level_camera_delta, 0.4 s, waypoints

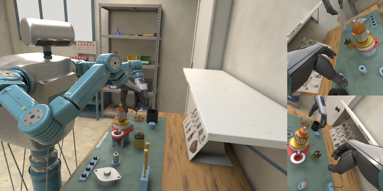R -40 279 704, 0 100 0, 81 0 59, 27, tips 15 26 124, 23 68 126, 7 68 125. L -2 347 990, 0 100 1, -52 0 86, 90, tips 15 6 125, 24 -99 126, 7 -99 126. Base. Camera 1327, 1 30 96, 100 -4 0

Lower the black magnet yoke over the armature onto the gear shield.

R500501500500500500501t500500500i500501500m500500500 L581575609500500500499t500499500i500501500m500500500 B500500500
